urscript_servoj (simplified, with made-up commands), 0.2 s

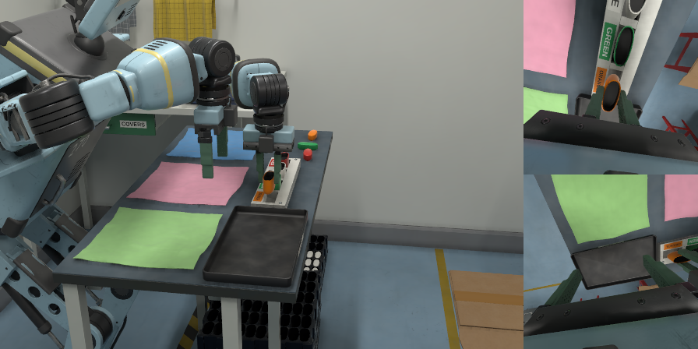R joints 148 48 -97 103 -72 97 -125, 505 -250 188, 0 0 -100, 0 100 0, 110. L joints 125 -2 -85 60 88 -95 -27, 579 -50 75, -1 0 -100, 100 1 -1, 26. Torso joints 296. Base. Camera 811 -1400 642, -17 91 -38, 98 18 -2
right: servoj([2.5862, 0.8426, -1.6903, 1.7915, -1.2563, 1.7009, -2.1888])
right: rq_move(0)
left: servoj([2.1802, -0.0428, -1.4822, 1.0538, 1.5437, -1.6610, -0.4667])
left: rq_move(196)
set_torso([0.296])
set_base([0.000, 0.000, 0.0000])

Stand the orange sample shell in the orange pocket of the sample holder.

left: servoj([2.1629, -0.0432, -1.4897, 1.0456, 1.5297, -1.6450, -0.4770])
left: rq_move(201)
set_base([0.000, 0.000, -0.0001])
